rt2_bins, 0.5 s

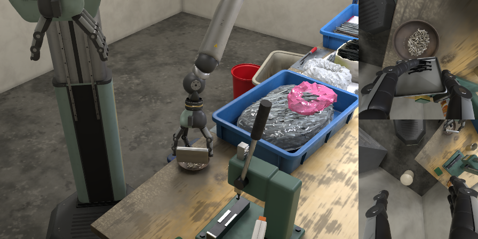R 551 103 597, 0 0 -100, 0 100 0, 126, tips 0 -75 145, 23 74 147, 0 74 147, -23 74 147. L 286 403 82, 32 -6 -94, 35 93 6, 107, tips 0 62 148, 23 -8 147, 0 -62 147, -23 -58 151. Camera 1401 271 987, -82 6 -57, 9 100 -2

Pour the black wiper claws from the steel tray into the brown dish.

0 128 128 128 128 128 128 0 128 128 128 128 128 128 128 128 128 128 128 128 118 130 122 120 75 129 69 128 128 128 128 128 128 128 128 128 128 128 128
